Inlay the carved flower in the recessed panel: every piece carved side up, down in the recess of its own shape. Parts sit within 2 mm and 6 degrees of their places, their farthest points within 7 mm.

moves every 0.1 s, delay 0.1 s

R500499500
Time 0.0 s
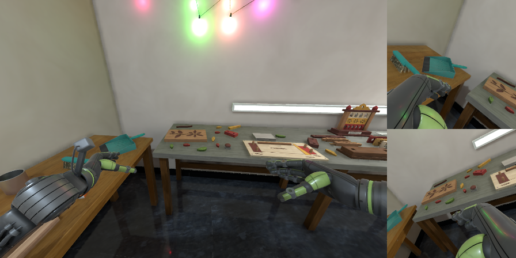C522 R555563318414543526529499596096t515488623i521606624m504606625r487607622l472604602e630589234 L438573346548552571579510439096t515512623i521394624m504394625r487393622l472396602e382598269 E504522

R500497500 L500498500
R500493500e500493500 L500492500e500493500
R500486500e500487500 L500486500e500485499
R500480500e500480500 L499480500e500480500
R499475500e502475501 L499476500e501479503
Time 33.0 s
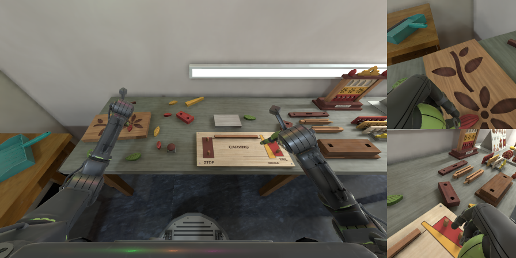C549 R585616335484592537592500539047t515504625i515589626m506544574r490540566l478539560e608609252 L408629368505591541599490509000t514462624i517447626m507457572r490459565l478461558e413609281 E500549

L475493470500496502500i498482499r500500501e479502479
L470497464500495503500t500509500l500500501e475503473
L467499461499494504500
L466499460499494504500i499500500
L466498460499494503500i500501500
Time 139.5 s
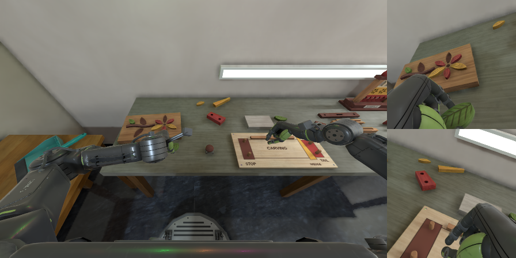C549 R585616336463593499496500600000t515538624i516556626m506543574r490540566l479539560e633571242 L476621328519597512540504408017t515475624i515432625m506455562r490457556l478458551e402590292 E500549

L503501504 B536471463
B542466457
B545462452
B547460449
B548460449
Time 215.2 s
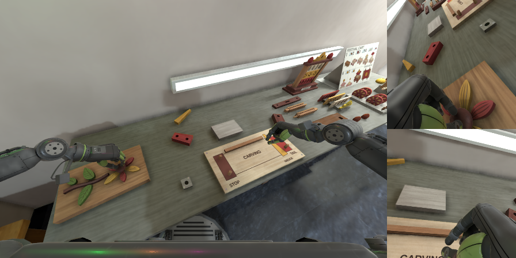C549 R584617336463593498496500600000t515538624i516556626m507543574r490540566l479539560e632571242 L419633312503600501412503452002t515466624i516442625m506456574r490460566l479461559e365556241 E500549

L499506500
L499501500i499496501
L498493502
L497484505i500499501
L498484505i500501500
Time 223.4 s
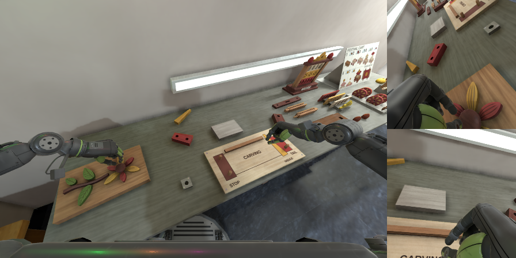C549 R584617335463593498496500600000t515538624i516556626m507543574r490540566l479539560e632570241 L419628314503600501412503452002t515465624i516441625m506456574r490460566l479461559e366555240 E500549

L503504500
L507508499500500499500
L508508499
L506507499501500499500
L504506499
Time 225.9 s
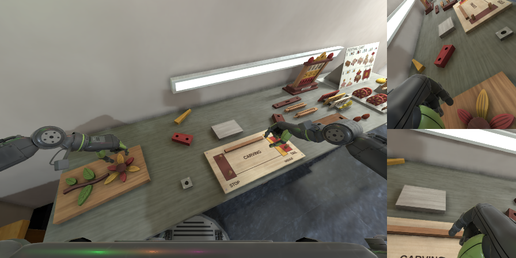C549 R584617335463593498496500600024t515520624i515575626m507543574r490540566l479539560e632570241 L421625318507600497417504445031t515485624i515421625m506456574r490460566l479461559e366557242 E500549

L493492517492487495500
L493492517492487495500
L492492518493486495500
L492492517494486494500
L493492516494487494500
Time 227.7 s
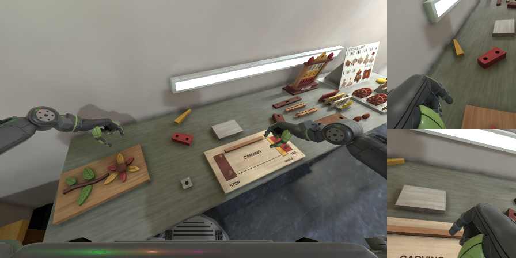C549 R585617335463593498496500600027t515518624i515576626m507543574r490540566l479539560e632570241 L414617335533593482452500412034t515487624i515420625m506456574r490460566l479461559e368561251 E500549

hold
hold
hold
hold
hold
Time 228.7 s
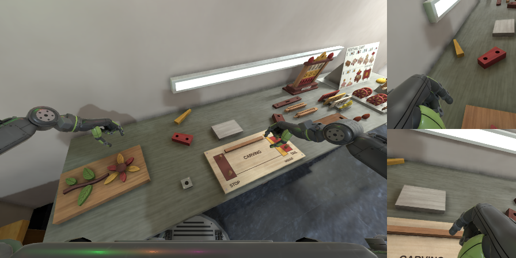C549 R585617335463593498496500600027t515518624i515576626m507543574r490540566l479539560e632570241 L414617335533593482452500412034t515487624i515420625m506456574r490460566l479461559e368561251 E500549

done
